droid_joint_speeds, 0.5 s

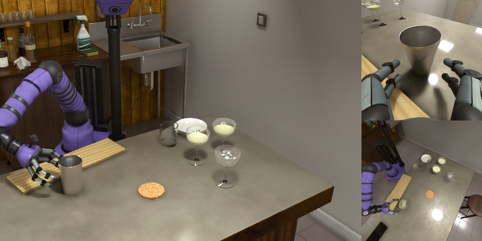R joints -4 34 -19 87 67 90 -34, 590 130 75, 0 87 -50, 100 0 0, 90, tips 18 -53 146, 18 53 146, -18 53 146, -18 -53 146. Torso joints 557. Camera 1901 768 994, -88 -14 -45, -17 99 3

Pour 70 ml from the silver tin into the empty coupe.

[-0.14, 0.00, 0.08, 0.09, 0.07, -0.21, 0.01, 0.34, 0.000, -0.006, -0.001, 0.000, -0.010, -0.001, 0.000, -0.010, -0.001, 0.000, 0.010, -0.001, 0.000]
